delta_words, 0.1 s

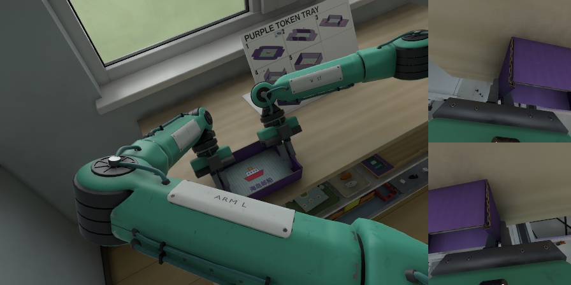R 113 607 462, 27 74 -62, 92 1 40, 7. L -78 605 381, 27 73 -63, 92 0 40, 6. Base. Camera 633, -13 72 68, 98 18 0

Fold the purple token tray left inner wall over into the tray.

R right 1 down 5 near 2 tipnear 2 tipright 1 close 1 L right 2 down 12 near 4 tipnear 1 tipright 1 close 3 B500500500
